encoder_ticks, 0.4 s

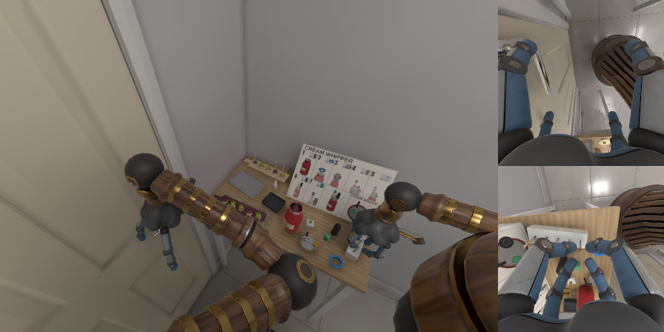R joints 105 88 -112 137 72 -76 -56, 356 -495 111, 0 0 -100, 0 100 0, 31, tips 0 -25 179, 25 0 179, 0 25 179, -25 0 179. L joints 106 -63 -98 136 -76 -115 33, 471 160 221, 0 0 -100, 0 -100 0, 195, tips 0 110 179, 110 0 179, 0 -110 179, -110 0 179. Torso joints 411. Base. Camera 116 -20 811, 72 -13 -68, -19 -98 0
3242,3048,768,3601,2864,1178,1412,31,0,-25,179,25,0,179,0,25,179,-25,0,179,3253,1331,929,3600,1183,743,2421,195,0,110,179,110,0,179,0,-110,179,-110,0,179,411,0,0,2048

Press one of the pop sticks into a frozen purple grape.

3226,3062,739,3592,2852,1210,1424,21,0,-19,179,20,0,179,0,20,179,-21,0,179,3253,1331,929,3600,1183,743,2421,195,0,110,179,110,0,179,0,-110,179,-110,0,179,411,0,0,2048
